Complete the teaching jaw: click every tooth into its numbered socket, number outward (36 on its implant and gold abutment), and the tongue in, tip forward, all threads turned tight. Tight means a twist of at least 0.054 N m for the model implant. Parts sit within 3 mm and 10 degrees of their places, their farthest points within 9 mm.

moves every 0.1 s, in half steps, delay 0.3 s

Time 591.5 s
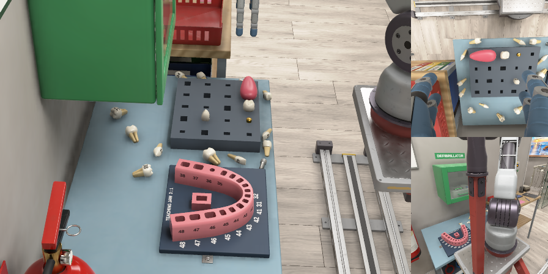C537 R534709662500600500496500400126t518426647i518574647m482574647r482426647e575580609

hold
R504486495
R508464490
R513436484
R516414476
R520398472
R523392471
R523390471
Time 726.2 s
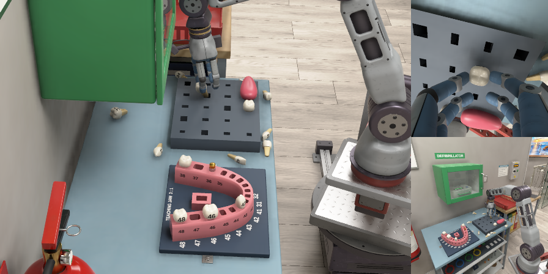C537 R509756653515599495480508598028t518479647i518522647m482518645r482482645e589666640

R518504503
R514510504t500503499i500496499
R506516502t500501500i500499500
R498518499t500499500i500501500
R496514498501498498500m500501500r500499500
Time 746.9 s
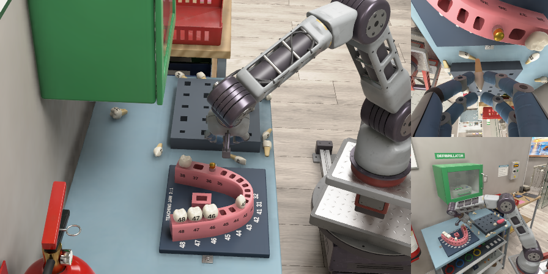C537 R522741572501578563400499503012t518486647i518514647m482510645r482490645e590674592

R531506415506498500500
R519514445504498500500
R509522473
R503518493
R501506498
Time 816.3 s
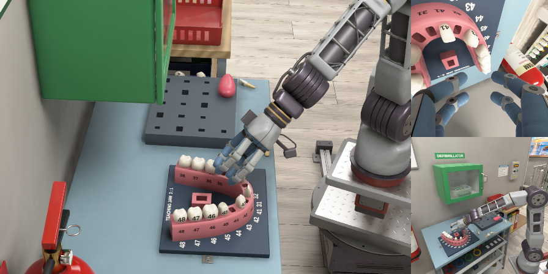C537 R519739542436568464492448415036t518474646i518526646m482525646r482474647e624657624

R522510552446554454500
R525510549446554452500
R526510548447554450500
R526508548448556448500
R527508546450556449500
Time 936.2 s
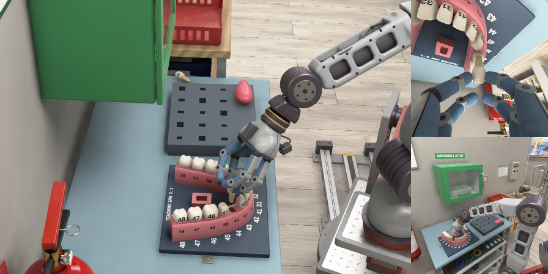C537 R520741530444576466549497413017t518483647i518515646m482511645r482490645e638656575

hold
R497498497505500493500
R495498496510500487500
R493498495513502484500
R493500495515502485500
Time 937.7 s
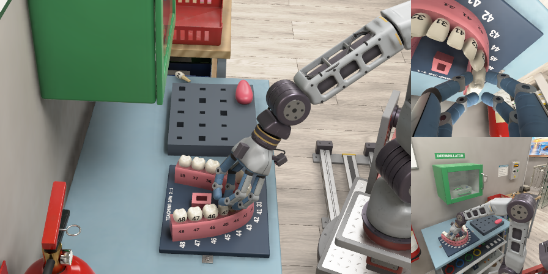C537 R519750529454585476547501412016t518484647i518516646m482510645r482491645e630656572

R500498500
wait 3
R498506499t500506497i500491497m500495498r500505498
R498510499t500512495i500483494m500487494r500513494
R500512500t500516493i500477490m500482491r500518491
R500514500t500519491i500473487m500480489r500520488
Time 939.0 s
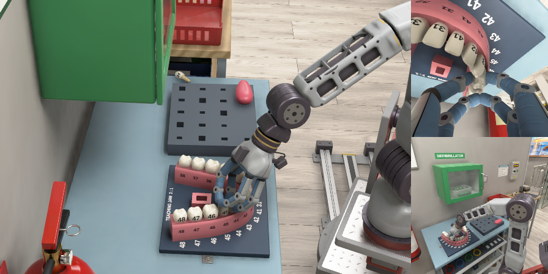C537 R520752529454585476547501412013t518485645i518515645m482505643r482495643e629656572

R495528496
R495528496
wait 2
R497516497t500516493i500475489m500480489r500520489
R497504497t500499500i500499500m500499500r500501500
R494500498i500500501m500501500r500499500
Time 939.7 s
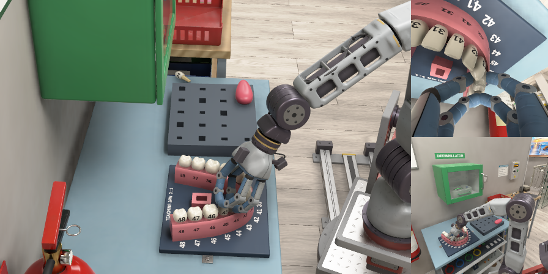C537 R520753530454585476547501412013t518486644i518515644m482505643r482496643e628656571

R494498498
R496498498t500500499i500499500m500500499r500500499
Ri500499499
Rt500496500i500503499m500504500r500496500
Rt500493502i500506500m500511502r500490502
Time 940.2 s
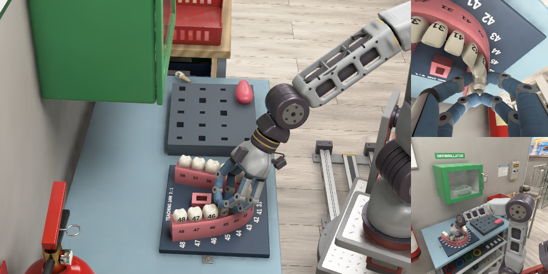C537 R519752529454585476547501412018t518483644i518517646m482507643r482493644e628656571

Rt500492502i500507501m500513503r500487503
R500488500t500496501i500504501m500511502r500489502
R500466500i500501501m500506501r500493501
R498454516495510496500t500503501i500498501m500502501r500497501
R490458546488528488500t500503500i500495499m500494499r500506499
R483474577478548480500t500514495i500479492m500478492r500522492
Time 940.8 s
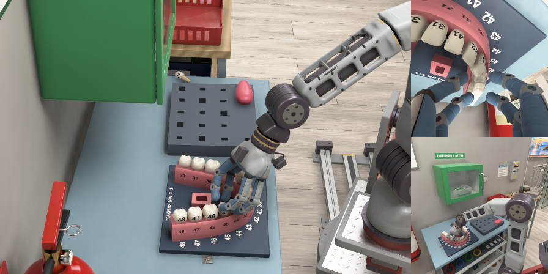C537 R519750529454585476547501412032t518476646i518524646m482520646r482481646e630656572

R479488602471564475500t500501500i500499500m500501500r500499500
R478498614470572474500m500507502
R479502619470574472500
R481504618472576473500
R484504617474578474500
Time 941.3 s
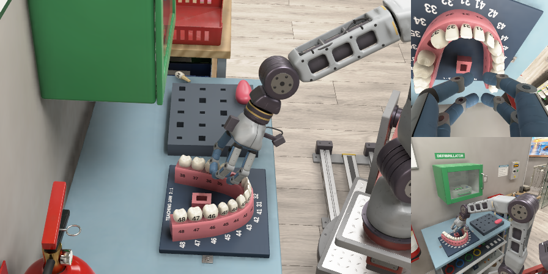C537 R515743547458588478509479403015t518483645i518514644m482512644r482488644e630656572

R487504616474578474500
R487504616476578475500
R487504614478578474500
R489504610480580474500
R491504609481580477500
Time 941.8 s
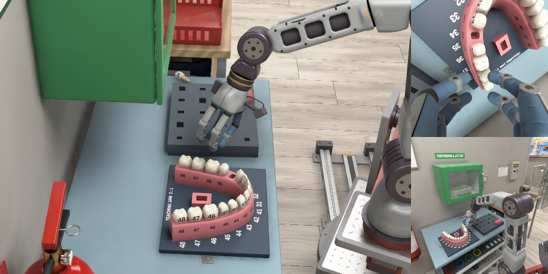C537 R511744579466592481438463431025t518479646i518521646m482521646r482479646e619657575

R492504607483580478500
R492504607485582479500
R492504603487582479500
R493504601489582480500
R491504600489582480500
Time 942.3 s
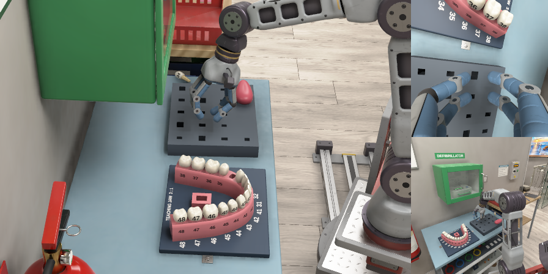C537 R508745609476596485403475499026t518479646i518521646m482521646r482479646e607660584

R490506598490584483500
R490506598492584484500
R489506595494584484500
R487510594494584482500
R483512593496584483500
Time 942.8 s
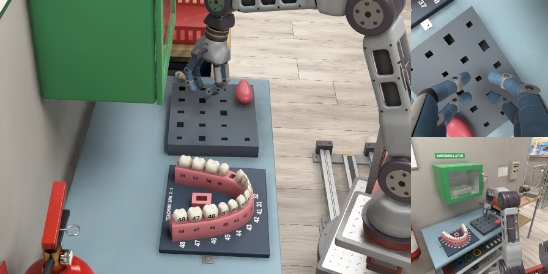C537 R506746636484598490428495570026t518479646i518521646m482521646r482479646e594666596

R481516592497584486500
R481522592499586487500
R479532591501586487500
R478538588503582488500
R476540583505576489500
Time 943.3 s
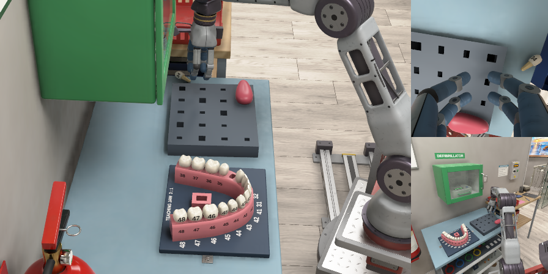C537 R502749661494600494498506600026t518479646i518521646m482521646r482479646e580678611

R479540565504558491500
R489538537503534497500
R496526516503514499500
R498512504
hold
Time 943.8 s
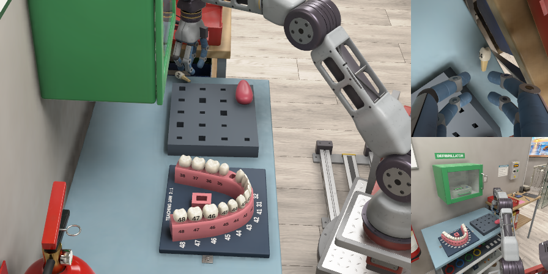C537 R497759682502600498560501580026t518479646i518521646m482521646r482479646e569694624

hold
hold
R501510498
R503522499
R503528499
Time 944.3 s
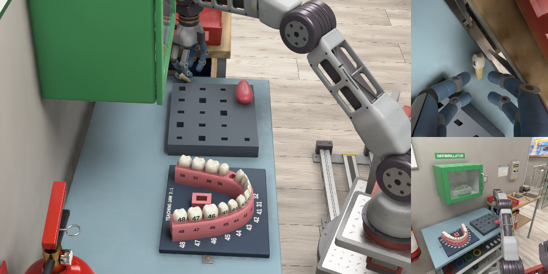C537 R496762683502600499562500578026t518479646i518521646m482521646r482479646e568694624

R500528500t500501500i500499500m500499500r500501500
R500528500t500505500i500496500m500496500r500504500
R500524500
R500514500t500505500i500496500m500496500r500504500
R500506500t500505500i500496500m500496500r500504500
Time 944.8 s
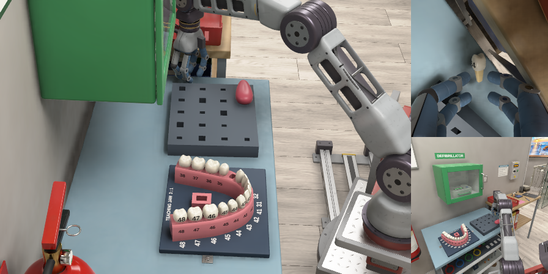C537 R496768683502600499562499578024t518480646i518520646m482520646r482479646e568695624

Rt500505500i500496500m500496500r500504500
Rt500502500i500496500m500496500r500504500
Rt500499500i500501500m500496500r500504500
Rt500502499i500499499m500499500r500501500
Rt500506498i500494498m500496498r500504498
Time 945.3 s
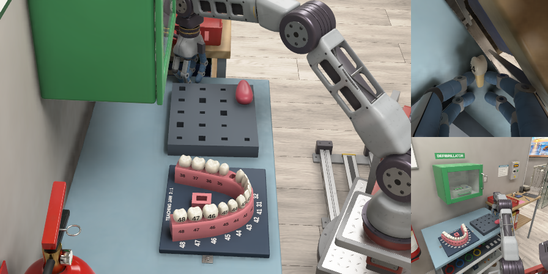C537 R497770683502600499562500578013t518487647i518515647m482514646r482486646e568695624

R500498496t500508497i500490497m500493497r500506497
R502496490
R503494482t500506498
R503490477500498500500
R502472484500488500500
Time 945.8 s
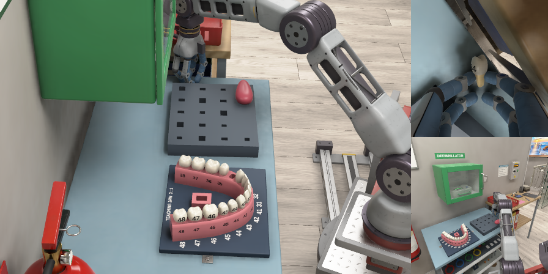C537 R497770682502600499562500578011t518488646i518514647m482508644r482492644e568694623

R504448491500472500500
R506432490500448500500
R508426486499426497500
R509440484500414496500
R507462483500410496500
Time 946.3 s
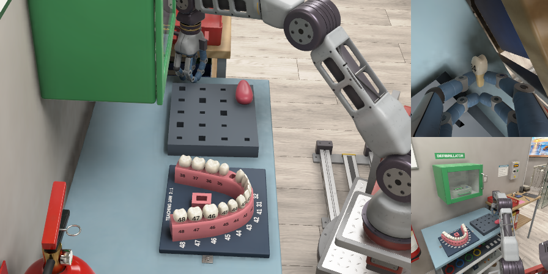C537 R498762678502600499550500587011t518488647i518514647m482507644r482492644e571689620

R503478482497408497500
R501486483495408496500
R499494482496408494500
R497498481498410495500
R495504481497410497500
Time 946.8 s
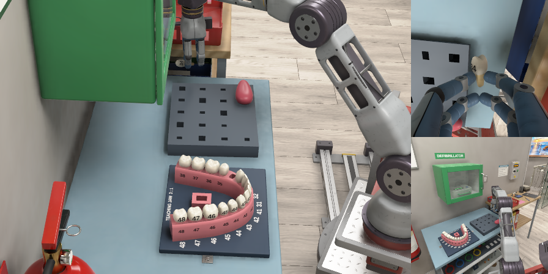C537 R499750674505600501472501596011t518488647i518514647m482507644r482492644e572686616

R494508478495408496500
R493514475494408493500
R491520475494410493500
R491530475496414494500
R493538475495424496500
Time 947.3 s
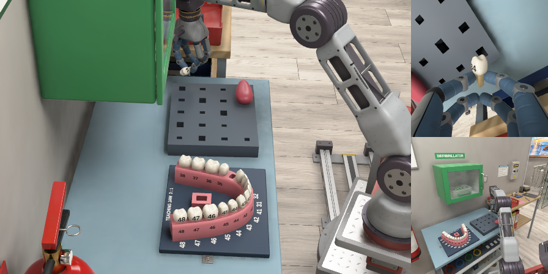C537 R498751668508600502409506542011t518488647i518514647m482507644r482492644e571685613

R494540482495448496500
R496536490496472498500
R498522495498488499500
R500506500
hold
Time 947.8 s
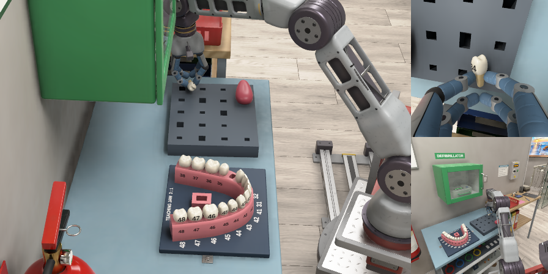C537 R497759663510599504403511479011t518488647i518514647m482507644r482492644e570685611

hold
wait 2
R500502500
hold
R502502501
hold
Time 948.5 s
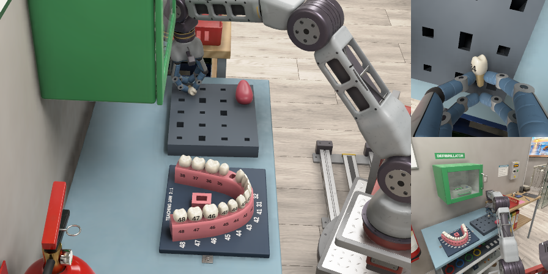C537 R497761662510599503403510476010t518488647i518514647m482507644r482492644e570685611

hold
R500502500
R500502500502500501500t500503499i500495498m500499500r500501500
R500502500504500500500t500501500i500499500m500499500r500501500
Rt500499500i500501500m500501500r500499500
R500502500500500500500i500501500
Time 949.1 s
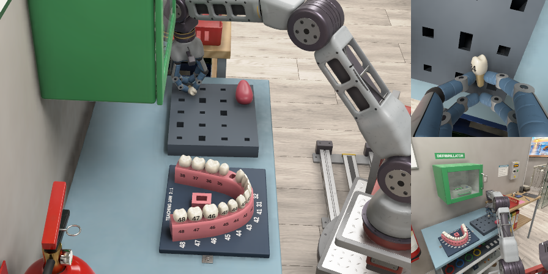C537 R497761662510599504403510476011t518488647i518514646m482507644r482492644e570685610

Rt500499499i500502500m500502500r500498500
R499502502498500499500m500502500r500498500
Rt500495499i500506500m500506500r500494500
Rt500493500i500509500m500510501r500491501
Ri500510501m500510502r500491502
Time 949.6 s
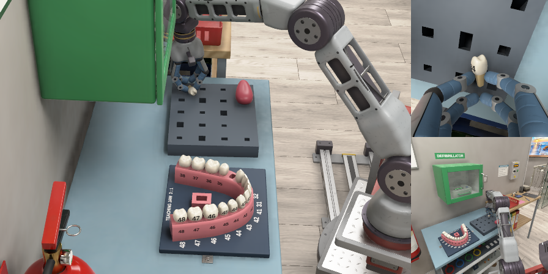C537 R497761662510599504403511476014t518486646i518516646m482508644r482491644e570685610

Ri500509501m500508502r500493502
hold
Ri500506502
R500492500
R501474498501500503500
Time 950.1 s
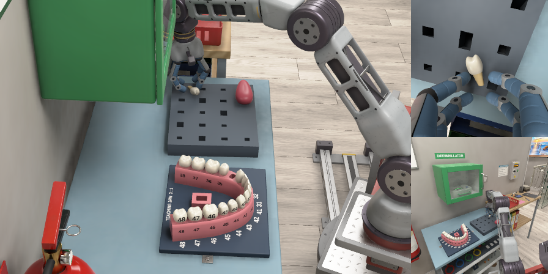C537 R497761662510599504403511476028t518479646i518523646m482520646r482480646e570685611

R504462500505496509500t500496500i500505500m500505500r500495500
R510462502509492521500i500500499
R518468499516490528500i500498499
R525468491524486530500
R530474480533486525500
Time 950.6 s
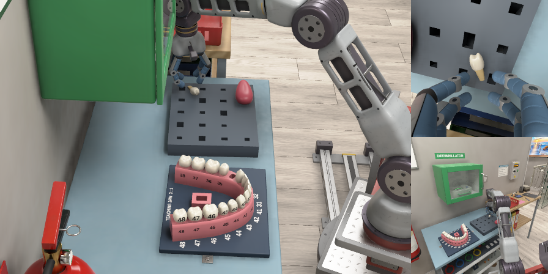C537 R497755663502600507404504474036t518476646i518528647m482523646r482477646e575680608

R529480471540488519500
R524488464544488514500
R516496461545484512500
R505504461543484511500
R493506465537490509500
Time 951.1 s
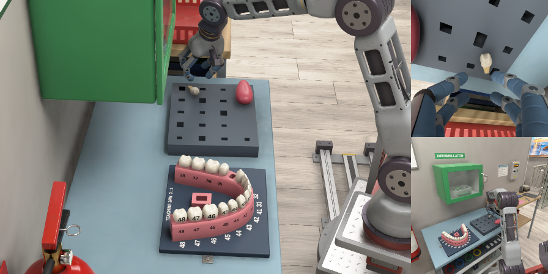C537 R504749658480591536408495461035t518475646i518526646m482525646r482475646e596664592

R485510474527496507500
R488518486516500504500
R493522497506502502500
hold
R500504500
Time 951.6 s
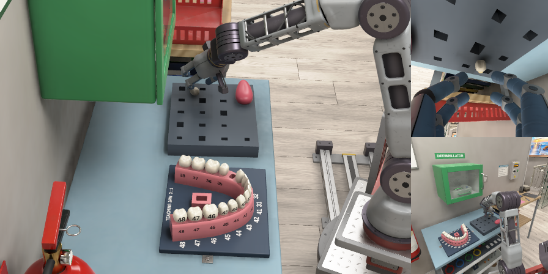C537 R503751651469575559412500453035t518475646i518526646m482525646r482475646e601661584

hold
hold
R499508508500498500500
R496516516500494500500
R494520519
R493520517t500501500i500499500m500499500r500501500
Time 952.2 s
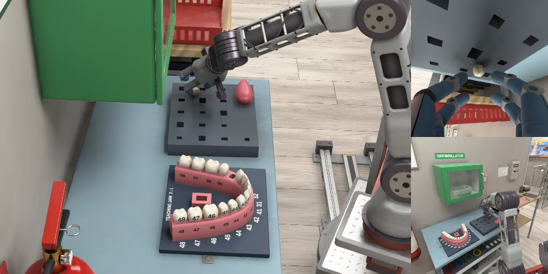C537 R502752651469574559411500454035t518475646i518526646m482525646r482475646e600662585

R491520516t500505500i500495500m500496500r500504500
R492518514t500508500i500492500m500492500r500508500
R496510509t500509500i500489500m500490500r500510500
Rt500502499i500496499m500496499r500504499
R500500500t500499500i500500501m500500501r500499500
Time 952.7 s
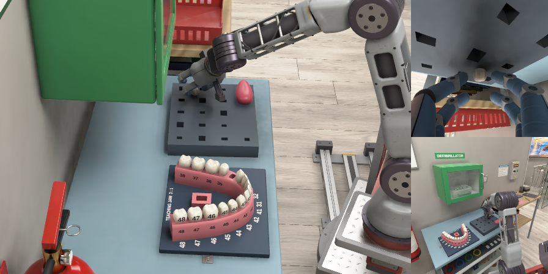C537 R500758656468575558412500452030t518478646i518524646m482523646r482477646e595664588

Rt500499500i500501500m500499501r500501501
Rt500501500i500498499m500499500r500501500
Rt500503499i500495498m500496498r500504499
R501498498t500501500i500498500m500498500r500501500
R502486496497502501500t500499500i500501500m500496500r500504500
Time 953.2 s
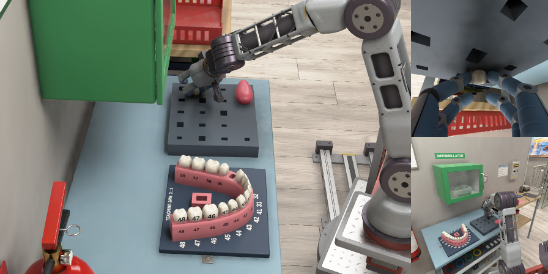C537 R500759656468574558412500452022t518481646i518519647m482517647r482483647e595664588

R506472490491506501500m500497501r500503501
R521474476477514497500m500496500r500504500
R534484460465520496500m500496500r500504500
R541490448456526492500m500495500r500505500
R534492454462524493500m500495500
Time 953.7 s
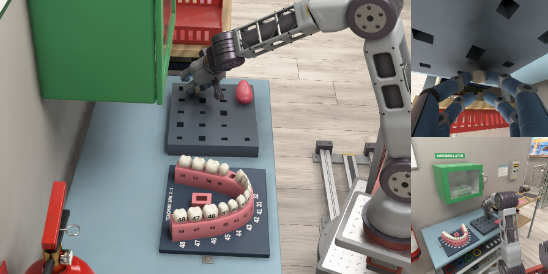C537 R501755654470577556411498455022t518481646i518518646m482513646r482487646e598663587

R517498475480514496500m500495500r500505500
R505500493494504500500m500498500r500503500
R502500501498500499500t500503499i500496499m500496498r500504498
Rt500501501i500499501m500497500r500502500
Rt500504501i500496501r500503500
